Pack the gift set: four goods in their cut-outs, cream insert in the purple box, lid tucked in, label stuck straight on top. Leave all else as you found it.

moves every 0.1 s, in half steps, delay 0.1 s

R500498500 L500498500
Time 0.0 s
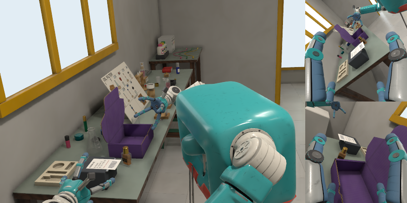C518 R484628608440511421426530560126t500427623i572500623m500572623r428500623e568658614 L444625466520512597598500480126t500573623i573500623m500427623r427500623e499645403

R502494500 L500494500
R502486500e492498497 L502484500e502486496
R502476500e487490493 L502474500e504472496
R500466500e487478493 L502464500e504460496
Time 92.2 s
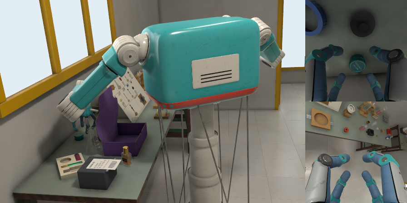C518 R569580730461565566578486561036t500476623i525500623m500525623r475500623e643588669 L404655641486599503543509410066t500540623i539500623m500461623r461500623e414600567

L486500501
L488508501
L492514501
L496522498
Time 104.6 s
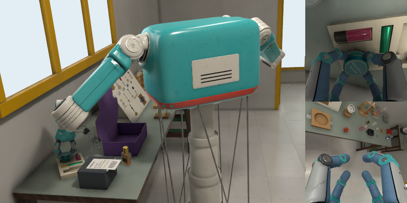C518 R569580730461565566578486561036t500476623i525500623m500525623r475500623e643588669 L395659579486599496585510449041t500527623i528500623m500472623r473500622e425589515

L500504500t500494498i491500497m500509497r509500497
Lt500498499i497500499m500503499r503500499
Lt500501500i501500500m500499500r499500500
Lt500502500i502500500m500498500r498500500
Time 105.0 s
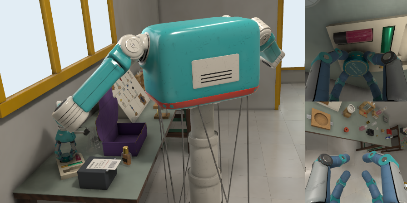C518 R569580730461564566578486561036t500476623i525500623m500525623r475500623e643588669 L395660579486599496585510449043t500528623i528500623m500472623r472500622e426590516

Lt500503500i503500500m500497500r497500500
Lt500504500i504500500m500496500r496500500
Lt500505500i504500500m500496500r496500500
Li503500500r496500500
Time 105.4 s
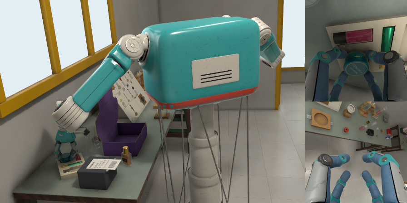C518 R569580730461565566578486561036t500476623i525500623m500525623r475500623e643588669 L395660579486599496585510449050t500532623i532500623m500468623r468500623e426590516

Li502500500r498500500
hold
Lm500499500
hold
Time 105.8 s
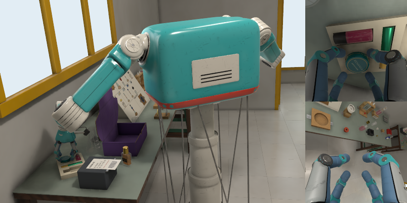C518 R569580730461565566578486561036t500476623i525500623m500525623r475500623e643588669 L395660579486599496585510449055t500535623i534500623m500466623r466500623e426590516

hold
L500490498
L500480498
L500464502
L501450506504500502500
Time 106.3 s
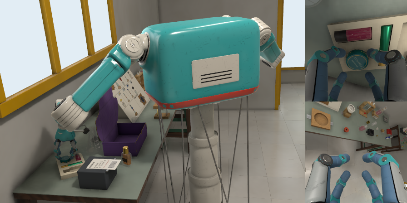C518 R569580730461565566578486561036t500476623i525500623m500525623r475500623e643588669 L395658579486599496585510449056t500535623i534500623m500465623r466500623e425589515

L500434522513502507500
L499422538519502512500
L501414560528504516500
L503414576536504517500
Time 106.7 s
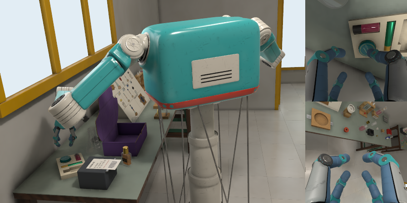C518 R569580730461564566578486561036t500476623i525500623m500525623r475500623e643588669 L394643586480598507584521450056t500535623i534500623m500465623r466500623e424585513

L508414590538504517500
L515414597537506513500
L523418600535506505500
L527424602530506499500
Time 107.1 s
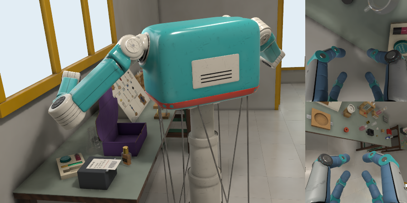C518 R569580730461565566578486561036t500476623i525500623m500525623r475500623e643588669 L397625607471589534579543455056t500535623i534500623m500465623r466500623e423588517

L532428604528508495500
L535430603526508494500
L539430603523508490500
L542432605521508490500
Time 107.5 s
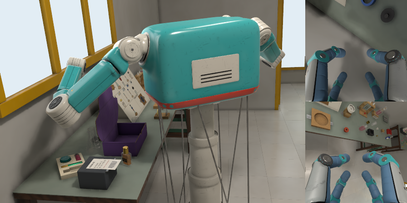C518 R569580730461564566578486561036t500476623i525500623m500525623r475500623e643588669 L404610630476582552578548460056t500535623i534500623m500465623r466500623e416592533

L540432605519508490500
L540432605519508488500
L539432603519506488500
L541432603521506490500
